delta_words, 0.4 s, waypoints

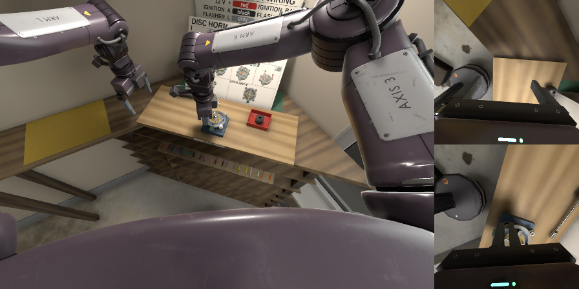R -45 512 405, 0 100 0, -13 0 99, 9. L -296 477 476, 0 100 0, 32 0 95, 110. Base. Camera 591, 0 86 50, 100 0 0

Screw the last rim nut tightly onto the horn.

R right 1 down 1 near 1 cw 49 close 9 L right 0 B500500500
